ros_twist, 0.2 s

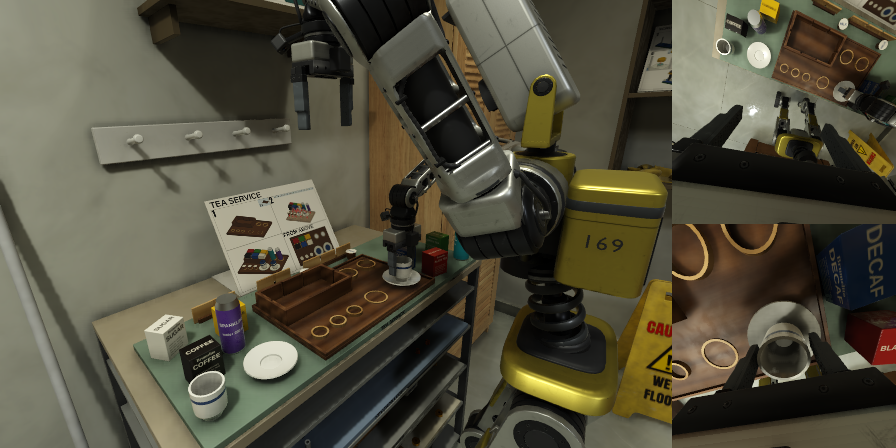R 359 -127 73, 0 0 -100, -22 -97 0, 67. L 357 190 488, 0 0 -100, 0 -100 0, 110. Base. Camera -40 684 501, 58 -75 -31, -80 -60 -4

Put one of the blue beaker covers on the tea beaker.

right_twist: {linear: {x: 0.000, y: 0.000, z: 0.066}, angular: {x: 0.00, y: 0.00, z: 0.00}}
right_gripper: {position: 0.067}
left_twist: {linear: {x: 0.000, y: 0.000, z: 0.000}, angular: {x: 0.00, y: 0.00, z: 0.00}}
left_gripper: {position: 0.110}
cmd_vel: {linear: {x: 0.000, y: 0.000}, angular: {z: 0.00}}
